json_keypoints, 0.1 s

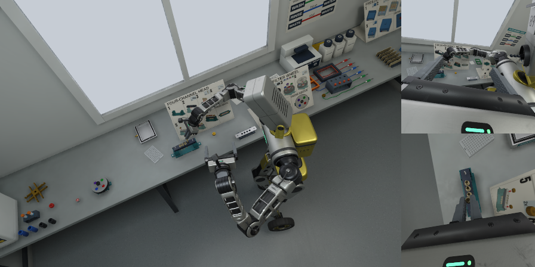R 543 -259 152, 50 15 -85, 28 -96 0, 11. L 346 97 559, -5 -97 -25, -100 5 3, 110. Base. Camera 349 713 1629, 6 -55 -83, -98 12 -15
{"right": {"points": [483.3, -277.0, 254.7, 538.7, -244.6, 152.2, 547.3, -273.9, 152.1]}, "left": {"points": [351.9, 213.2, 589.2, 280.9, 100.1, 561.2, 410.7, 94.2, 557.6]}, "base": [0.0, 0.0, 0.000]}

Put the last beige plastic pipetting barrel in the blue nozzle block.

{"right": {"points": [482.7, -277.4, 236.0, 539.7, -250.1, 133.6, 545.3, -269.3, 133.5]}, "left": {"points": [352.1, 213.2, 589.2, 281.0, 100.1, 561.2, 410.8, 94.2, 557.5]}}
